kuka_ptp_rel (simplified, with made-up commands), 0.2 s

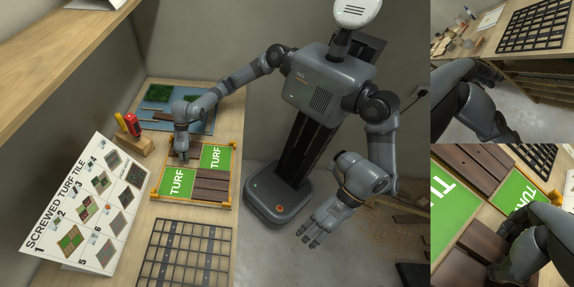R joints 27 41 -18 97 55 -83 -16, 596 -259 903, -14 -15 -98, 71 68 -20, 45, tips 16 16 123, 26 78 125, 6 77 124, -13 42 56. L joints 7 37 6 134 34 -100 23, 495 321 1032, 0 0 -100, -100 0 0, 96, tips 17 13 122, 29 -106 123, 6 -107 125, -18 -107 121. Torso joints 673. Base. Camera 888 309 1726, -40 -49 -77, -77 64 0

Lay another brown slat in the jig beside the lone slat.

R: GRIP(48.4)
R: SET_thumb({thumb_x -0.1, thumb_y -2.4, thumb_z 0.1})
R: SET_index({index_x 0.0, index_y 1.5, index_z 0.3})
R: SET_middle({middle_x 0.0, middle_y 2.7, middle_z 0.1})
